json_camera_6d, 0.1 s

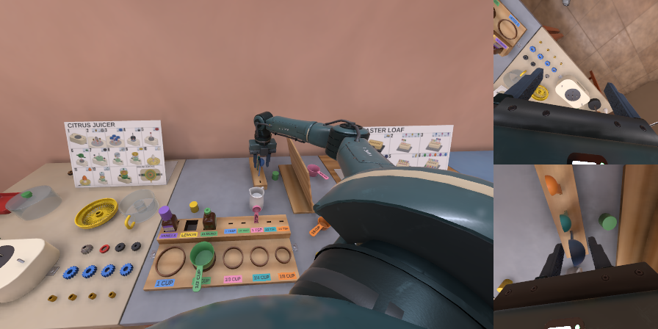R 67 -1 756, 1 79 61, 99 -7 8, 45. L -505 126 102, 1 79 61, -77 39 -50, 110. Base. Head -40 38. Camera 564, 0 -79 -61
{"right": {"position": [0.067, -0.001, 0.756], "rotation": [-0.108, -0.607, 0.788, 0.994, -0.072, 0.081], "gripper": 0.045}, "left": {"position": [-0.505, 0.126, 0.102], "rotation": [0.636, 0.464, -0.617, -0.772, 0.392, -0.501], "gripper": 0.110}, "base": [0.000, 0.000, 0.000], "head": [-0.690, 0.659]}

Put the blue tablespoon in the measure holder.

{"right": {"position": [0.067, 0.002, 0.758], "rotation": [-0.108, -0.608, 0.787, 0.994, -0.071, 0.081], "gripper": 0.045}, "left": {"position": [-0.505, 0.127, 0.102], "rotation": [0.636, 0.464, -0.617, -0.772, 0.392, -0.501], "gripper": 0.110}, "base": [0.000, 0.000, 0.000], "head": [-0.689, 0.659]}
